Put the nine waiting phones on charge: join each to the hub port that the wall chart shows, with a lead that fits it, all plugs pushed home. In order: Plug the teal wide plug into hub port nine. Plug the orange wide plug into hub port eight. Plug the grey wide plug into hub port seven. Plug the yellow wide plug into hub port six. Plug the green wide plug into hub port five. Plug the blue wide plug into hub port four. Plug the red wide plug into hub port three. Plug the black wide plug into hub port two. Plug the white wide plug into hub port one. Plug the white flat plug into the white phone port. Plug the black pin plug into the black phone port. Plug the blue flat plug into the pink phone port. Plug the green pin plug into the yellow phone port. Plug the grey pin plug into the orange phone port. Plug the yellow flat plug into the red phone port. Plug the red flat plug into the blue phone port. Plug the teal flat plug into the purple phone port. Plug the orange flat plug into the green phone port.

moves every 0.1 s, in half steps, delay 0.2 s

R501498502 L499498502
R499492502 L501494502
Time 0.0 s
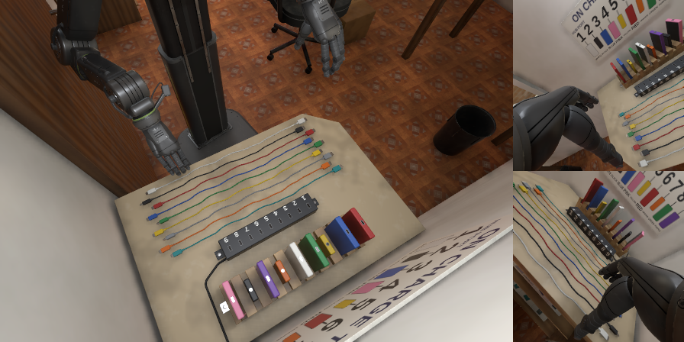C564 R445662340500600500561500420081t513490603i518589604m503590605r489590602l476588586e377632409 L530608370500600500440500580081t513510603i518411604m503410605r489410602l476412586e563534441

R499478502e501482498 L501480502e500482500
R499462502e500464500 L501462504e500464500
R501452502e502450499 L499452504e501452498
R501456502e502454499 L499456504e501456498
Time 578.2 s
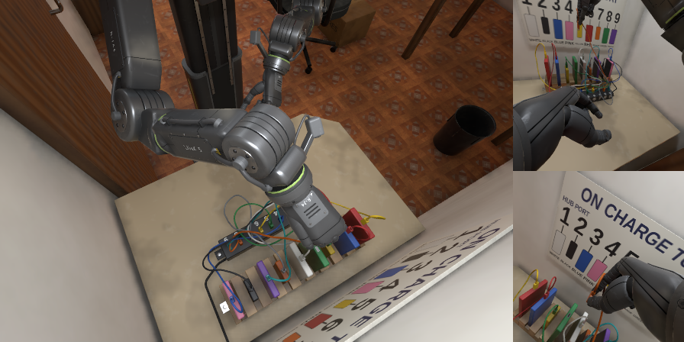C564 R526610276524597504554490417001t512528605i513547606m505537553r491536547l482535543e445604331 L493637356429566477460489591013t512478605i513443605m505464562r492466556l483467550e540636453

R507612496514510504500
R504596501509508502500
R501578504507506502500
R499550504
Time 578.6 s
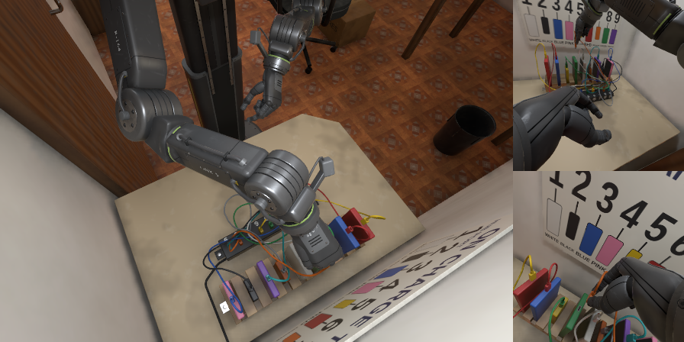C564 R528629273522596514548502412001t512528605i513547606m505537553r491536547l482535543e448603331 L493637356429566477460489591013t512478605i513443605m505464562r492466556l483467550e540636453

R499526504
hold
hold
hold
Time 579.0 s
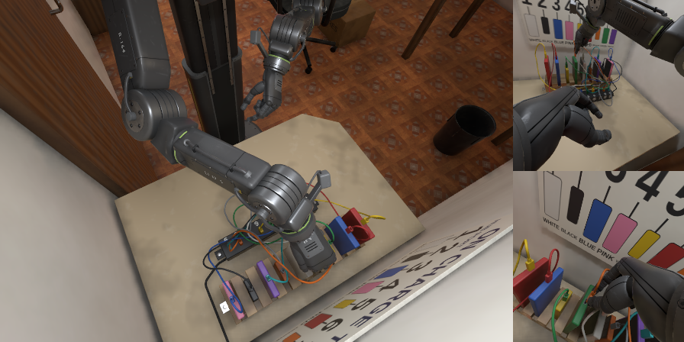C564 R529637273522596516546504411001t512528605i513547606m505537553r491536547l482535543e449606333 L493637356429566477460489591013t512478605i513443605m505464562r492466556l483467550e540636453

hold
R499500502499498496500
R499502502498498492500
R499504502500498492500
R501504502
hold
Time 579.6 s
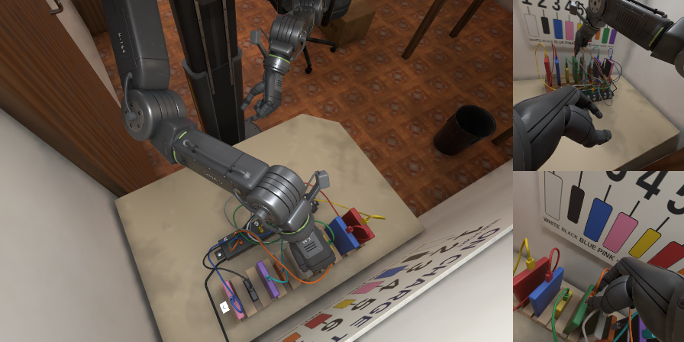C564 R528638273523596516547503412001t512528605i513547606m505537553r491536547l482535543e448607333 L493637356429566477460489591013t512478605i513443605m505464562r492466556l483467550e540636453

R501504504
hold
R501504504
hold
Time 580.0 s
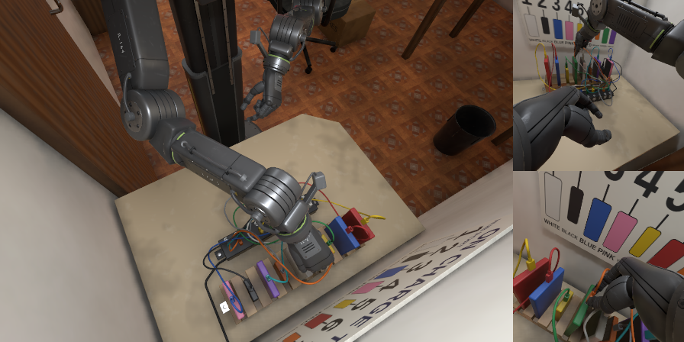C564 R529638273526595516547502412001t512528605i513547606m505537553r491536547l482535543e448607334 L493637356429566477460489591013t512478605i513443605m505464562r492466556l483467550e540636453

hold
R501502504497500503500t503526489i505473487r500501500
R501502504494500508500t504528487i506471485
R504504505493500510500
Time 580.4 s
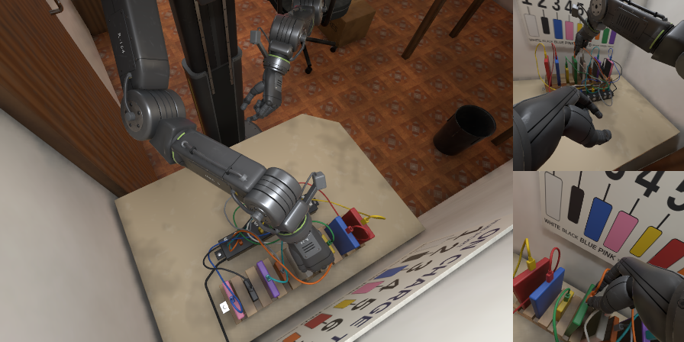C564 R529639273526595516547502412001t512528605i513547606m505537553r491536547l482535543e448607334 L493637356429566477460489591013t512478605i513443605m505464562r492466556l482467550e540636453

R504504505493500512500
R504504505495500512500
R503504503496500509500
R501504504498500507500
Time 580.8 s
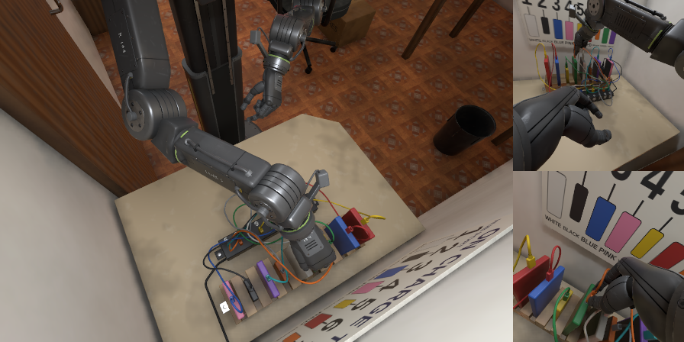C564 R529639273521597512547501412001t512529605i514547606m505537553r491536547l482535543e449607334 L493637356429566477460489591013t512478605i513443605m505464562r492466556l482467550e540636453

hold
hold
hold
R501506504500504500500t505532484i507466480
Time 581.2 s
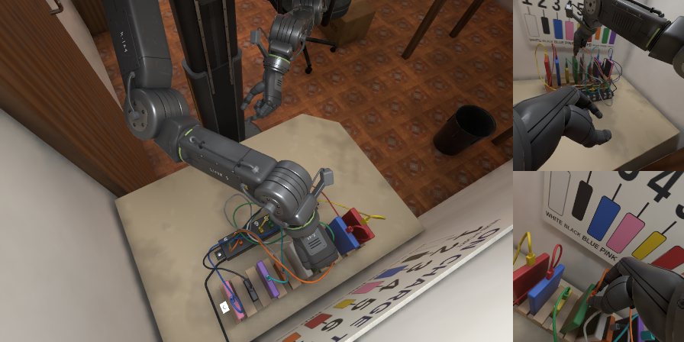C564 R529639274517598511547502412001t512529605i514547606m505537553r491536547l482535543e450606333 L493637356429566477460489591013t512478605i513443605m505464562r492466556l483467550e540636453

R501506504500506500500t505533483i507465479
R499508504498510501500
R499508504498510501500
R499508504498510501500i507465479
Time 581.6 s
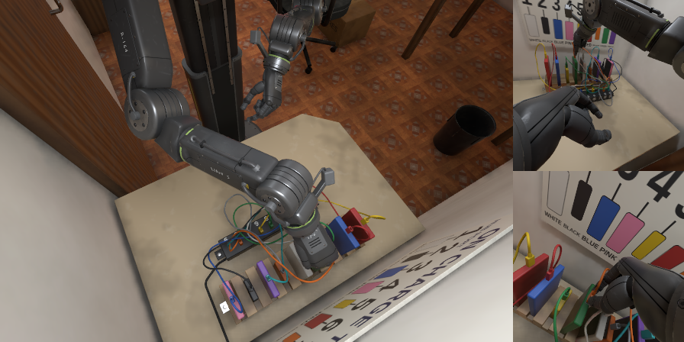C564 R529639274517598510545501411000t511529605i514547606m505537553r491536547l482535543e450607334 L493637356429566477460489591013t512478605i513443605m505464562r492466556l483467550e540636453

R499508504500508500500
R499510502500506500500
R499510502t509533483
hold
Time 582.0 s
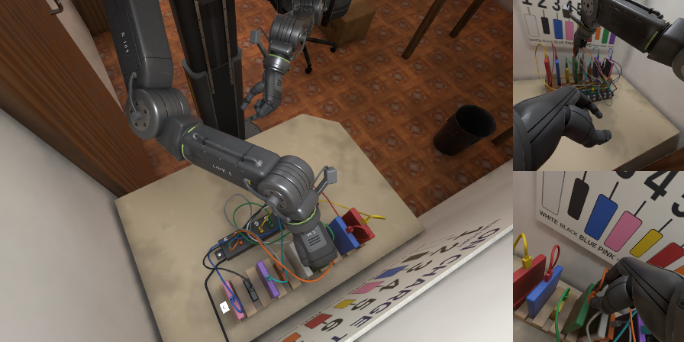C564 R529639274518598508540500408000t509530604i514547606m505537553r491536547l482535543e451607334 L493637356429566477460489591013t512478605i513443605m505464562r492466556l483467550e540636453

hold
R501506502t510531485i507467481
R499500502t510528487i506470484
R499496502t509526489i505473486
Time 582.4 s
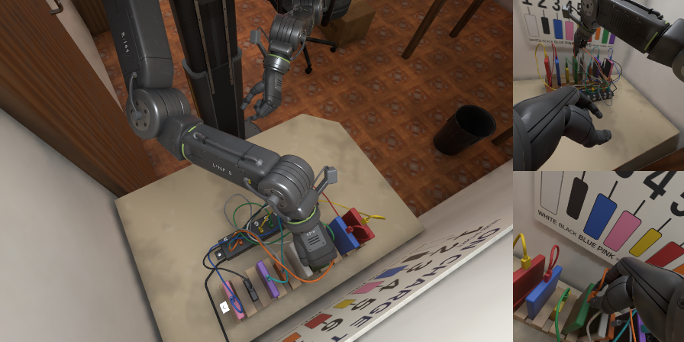C564 R529639274518598508539500408000t509530604i514547606m505537553r491536547l482535543e451608335 L493637356429566477460489591013t512478605i513443605m505464562r492466556l482467550e540636453

R499492502t508524490i505474488
R499490502t507523491i505476489
R499488502t505522492i504477490
R499490504
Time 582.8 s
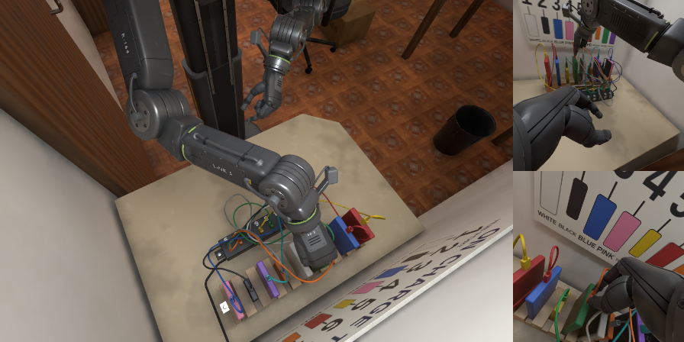C564 R529639274518598508539500408001t512529605i513547606m505537553r491536547l482535543e450608334 L493637356429566477460489591013t512478605i513443605m505464562r492466556l483467550e540636453

Rt502521492i504478490
hold
R501498502i504478491
Rt502520492
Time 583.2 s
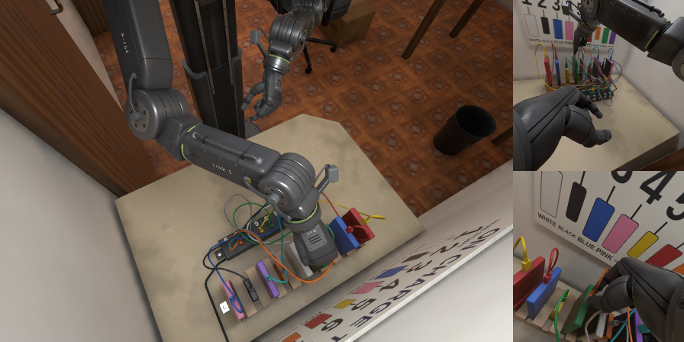C564 R529637274518598508539500408001t514529605i514547607m505537553r491536547l482535543e450607334 L493637356429566477460489591013t512478605i513443605m505464562r492466556l483467550e540636453

Ri504478491
hold
R497486505499496498500 L507492504498502501500
R496466509499492496500 L520478505498504501500
R491446521498482492500 L538466502499512504500
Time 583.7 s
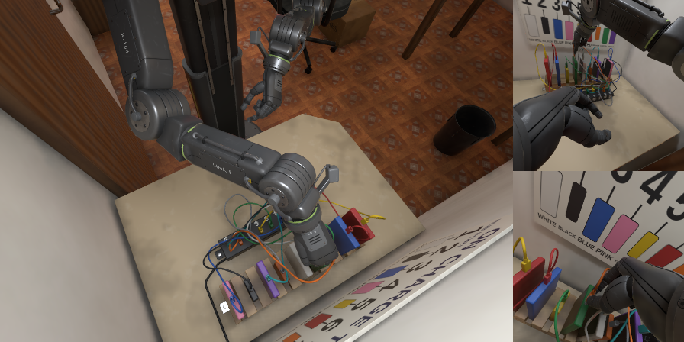C564 R529637274518598508539501408001t514529605i513547607m505537553r491536547l482535543e450607334 L493637356429566477460489591013t512478605i513443605m505464562r492466556l482467550e540636453

R485434537495472489500 L552464492498522509500
R479438552494464487500t501520493 L561470481497532511500
R474450563494460485500e430506501 L563480472497538513500
R472466572496458485500 L559488467496540516500
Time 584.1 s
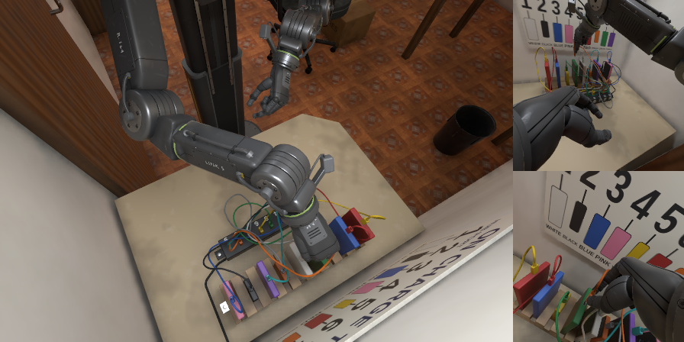C564 R528630276521597508547498412001t514529605i513547607m505537553r491536547l482535543e446607333 L498633356426565481466489593013t512478605i513443605m505464562r492466556l482467550e547634451

R470480577495456483500 L556494462496538516500
R468490579495456483500 L551498461496538516500
R467496582495456483500 L547502460496536514500
R467502582496458485500 L537504469497530511500
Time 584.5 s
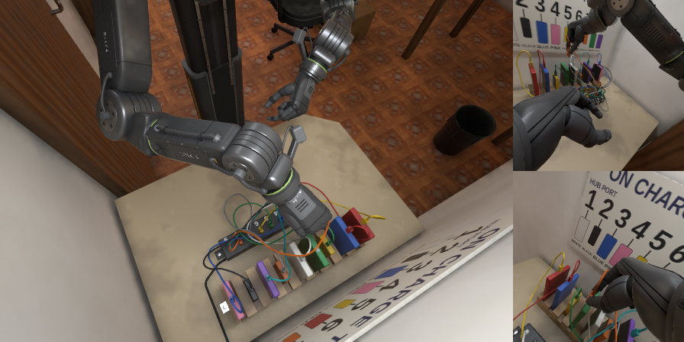C564 R524623287527596510566489425001t513529605i513547607m505537553r491536547l482535543e434609335 L508630351419558497489489599013t512478605i513443605m505464562r492466556l482467550e562628443

R467506582496458485500 L522502481498518507500
R468510579496458485500
R472510576496460485500
R477508560496470487500
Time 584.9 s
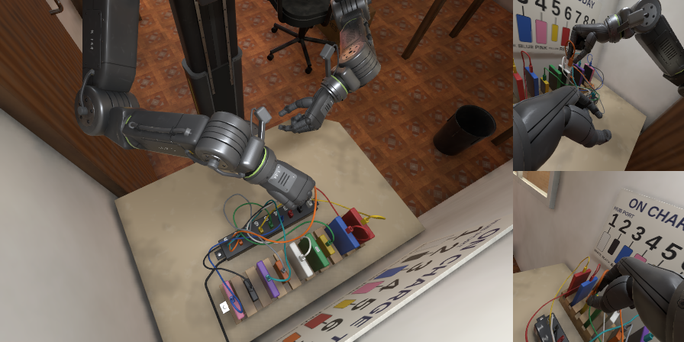C564 R519623301533593514580480444001t513529605i513547607m505537553r491536547l482535543e422611339 L515630345416552511508490599013t512478605i513443605m505464562r492466556l483467550e567624435

R485506537498482492500
hold
hold
R501500504
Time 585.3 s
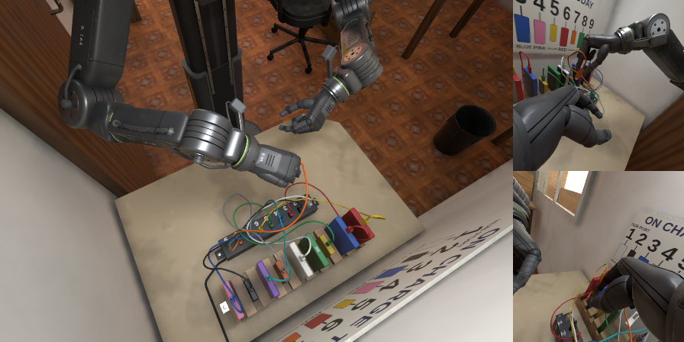C564 R515625311537591517587472460001t513529605i513547607m505537553r491536547l482535543e414611343 L515630345416552512508491599013t512478605i513443605m505464562r492466556l482467550e567624435

hold
hold
hold
hold
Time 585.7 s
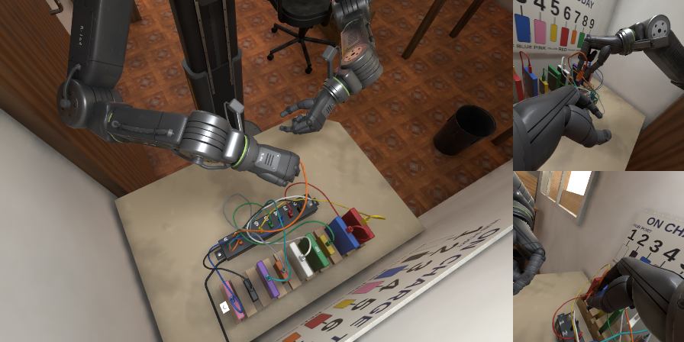C564 R515625312537591518588472461001t513529605i513547607m505537553r491536547l482535543e414611343 L515631345416552512508491599013t512478605i513443605m505464562r492466556l483467550e567624435

L499498502
R499498502
hold
L499500504
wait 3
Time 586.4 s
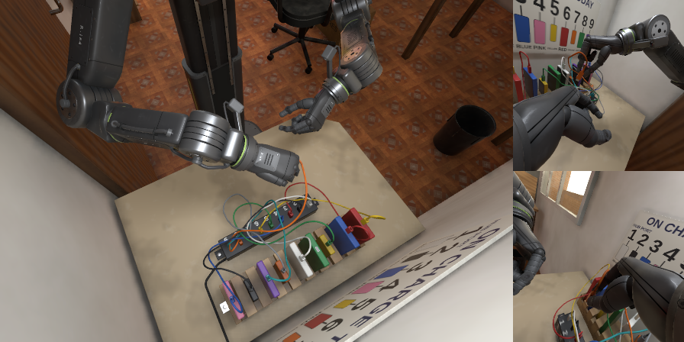C564 R515625312537591518588472461001t513529605i513547607m505537553r491536547l482535543e414611343 L514630345416552512508491599013t512478605i513443605m505464562r492466556l482467550e567624435

Re519522515
Re536544532 L499498502
Re555560547
R501500504e565562553
Re565554548
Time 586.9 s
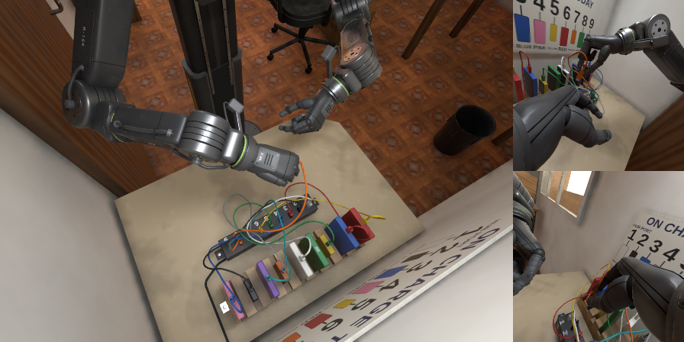C564 R515625312537591518588472461001t513529605i513547607m505537553r491536547l482535543e416614345 L514631345416552512508491599013t512478605i513443605m505464562r492466556l483467550e567624435

hold
hold
hold
hold
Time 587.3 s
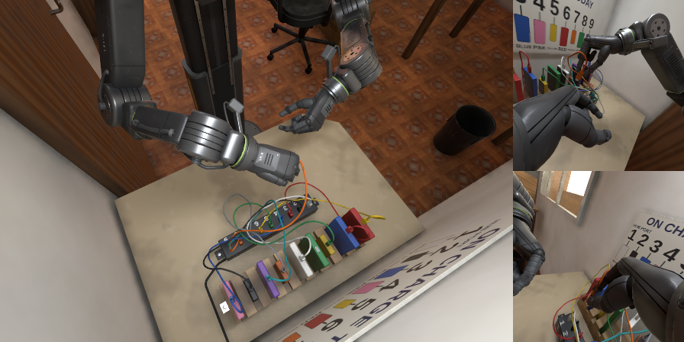C564 R515625312537591518588472461001t512529605i513547607m505537553r491536547l482535543e425623353 L514630345416552512508491599013t512478605i513443605m505464562r492466556l482467550e567624435

R485506521500496500500e479500508
R474516541499494498500e451498518
R458528566499490496500e429500536
R448538581498488494500
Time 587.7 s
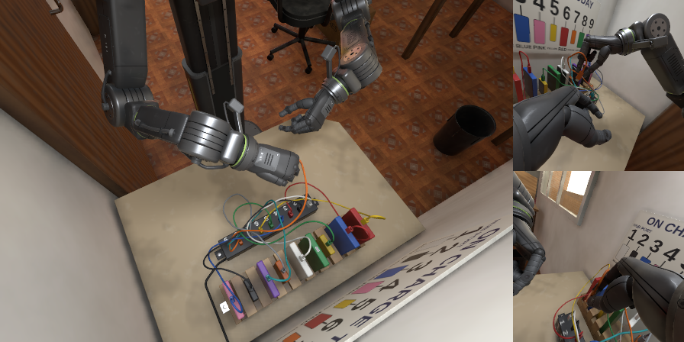C564 R515625312537591518588472461001t512529605i513547607m505537553r491536547l482535543e425624354 L514630345416552512508491599013t512478605i513443605m505464562r492466556l482467550e567624435

R440546591498488494500
R437552594499488496500
R439556594499488496500
R442556589499490498500 L499502502501502502500
